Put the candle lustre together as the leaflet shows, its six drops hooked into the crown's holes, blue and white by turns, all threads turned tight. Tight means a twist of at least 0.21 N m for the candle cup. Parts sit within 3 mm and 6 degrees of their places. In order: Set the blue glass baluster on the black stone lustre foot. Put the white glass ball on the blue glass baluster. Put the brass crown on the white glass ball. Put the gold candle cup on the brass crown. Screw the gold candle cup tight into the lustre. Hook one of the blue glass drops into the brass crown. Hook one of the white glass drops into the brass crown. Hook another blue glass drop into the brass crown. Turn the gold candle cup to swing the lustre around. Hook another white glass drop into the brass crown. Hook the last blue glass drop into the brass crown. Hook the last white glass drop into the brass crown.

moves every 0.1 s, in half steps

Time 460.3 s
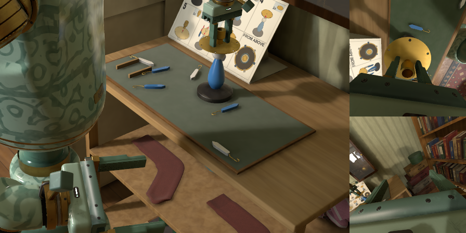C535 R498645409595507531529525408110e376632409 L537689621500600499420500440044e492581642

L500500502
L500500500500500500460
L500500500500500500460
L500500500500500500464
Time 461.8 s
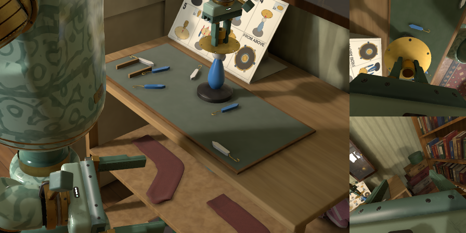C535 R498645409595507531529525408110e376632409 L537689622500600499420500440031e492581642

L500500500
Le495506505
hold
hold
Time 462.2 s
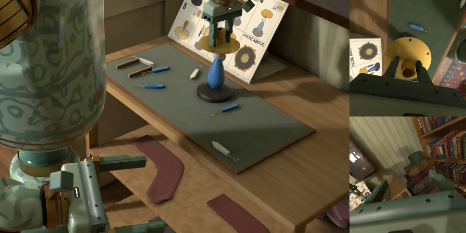C535 R498645409595507531529525408110e376633409 L537689622500600499420500440044e491582642

hold
L500500500500500500460
L500500500500500500460
L500500500500500500471
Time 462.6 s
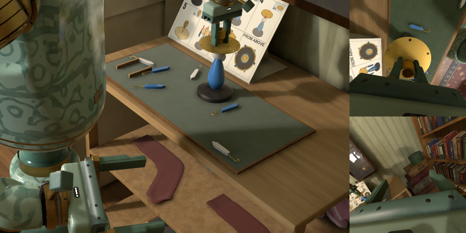C535 R498645409595507531529525408110e376632409 L537689621500600499420500440029e491582642

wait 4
L500502500
hold
hold
L500502500500500500515
hold
L500500500
hold
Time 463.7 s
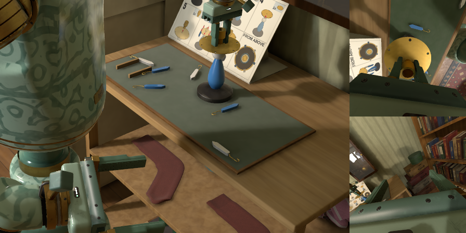C535 R498645409595507531529525408110e376633409 L537689621500600499420500440042e491582642

hold
hold
L500500500500500500460
L500500500500500500460
L500500500500500500460
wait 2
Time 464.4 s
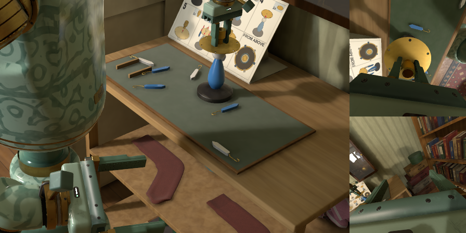C535 R498645409595507531529525408110e376632409 L537689621500600499420500440029e491582642

L500500500500500500490
L500500500500500500490
L500500500500500500490
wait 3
L500502500
hold
hold
L500502500500500500515
hold
L500500500
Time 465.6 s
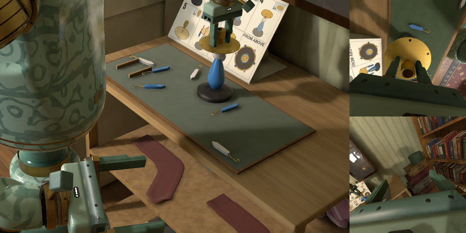C535 R498645409595507531529525408110e376632409 L537689621500600499420500440044e491582642

hold
hold
L498500500500500500460
L498500500500500500460
L500500500500500500460
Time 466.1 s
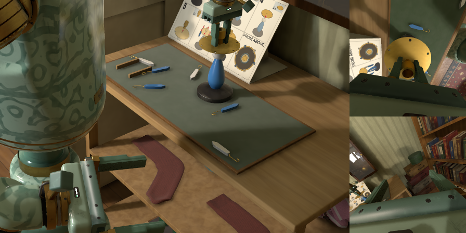C535 R498645409595507531529525408110e376632409 L537689621500600499420500440029e491582642

L500500500500500500490
L500500500500500500490
L500500500500500500490
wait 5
L500502500
hold
hold
L500502500500500500515
hold
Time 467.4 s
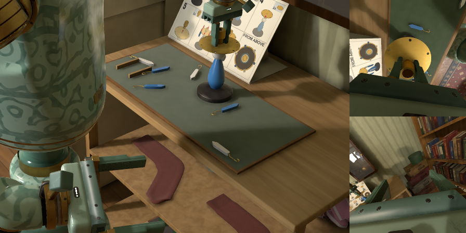C535 R498645409595507531529525408110e376632409 L537689621500600499420500440042e491582642

L500500500
hold
hold
L498500500500500498460
L498500500500500500460
